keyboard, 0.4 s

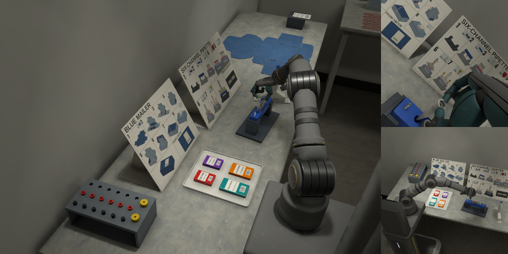R 297 826 1209, -6 100 -1, -86 -5 50, 4, tips 16 27 90, 16 49 92, 6 38 52. Base. Camera 991, 1 63 78, 100 -2 0

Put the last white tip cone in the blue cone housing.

> d1 f40 x4
